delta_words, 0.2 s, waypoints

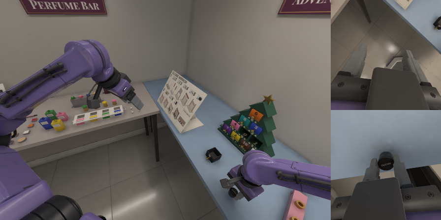R 279 561 174, 0 100 0, 39 0 -92, 31. L -129 268 387, 28 88 38, 80 0 -60, 72. Base. Camera 1468, 0 62 78, 100 0 0

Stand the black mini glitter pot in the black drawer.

R left 4 up 24 away 60 tipaway 0 close 3 L down 1 away 1 tipaway 0 B500500500
